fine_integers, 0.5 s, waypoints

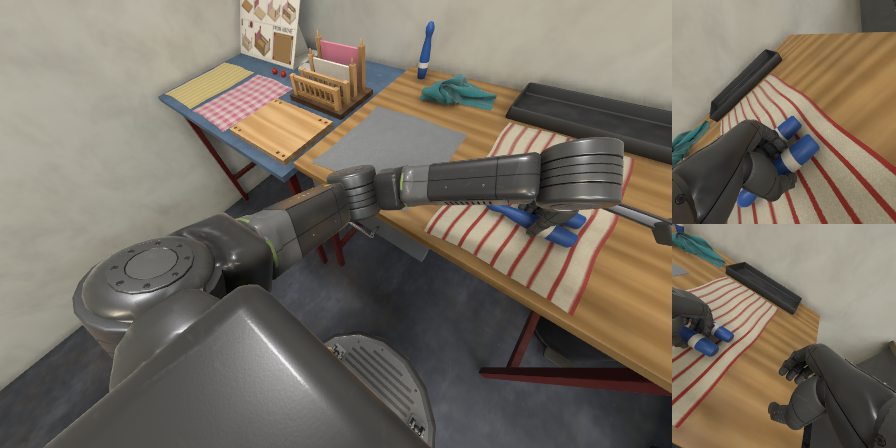R 498 -279 914, 0 17 -99, 100 -1 0, 42, tips 15 18 124, 21 75 126, 4 75 126, -12 76 122, -27 78 109. L 546 -72 819, -1 -3 -100, -98 20 0, 20, tips 15 -28 124, 21 -64 125, 3 -62 125, -13 -62 121, -27 -59 110. Base. Head 40 49. Camera 140 48 1237, 35 42 -84, 63 -76 -12
49763,-27910,91363,-21481,-21186,-1828,4204,1523,1835,12424,2116,7543,12556,438,7536,12554,-1218,7624,12192,-2725,7760,10922,54561,-7200,81874,19677,-24103,301,1993,1523,-2810,12371,2107,-6449,12521,328,-6156,12547,-1283,-6160,12108,-2708,-5914,10958,0,0,0,7014,8633

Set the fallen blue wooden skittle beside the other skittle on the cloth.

49772,-27911,91356,-21490,-21198,-1831,4204,1508,1847,12424,2110,7544,12598,441,7553,12559,-1216,7630,12188,-2719,7779,10921,54589,-7208,81849,19678,-24102,296,2681,1482,-2434,12417,2114,-6838,12537,344,-6549,12581,-1284,-6559,12107,-2709,-6318,10958,-5,6,-4,7013,8633
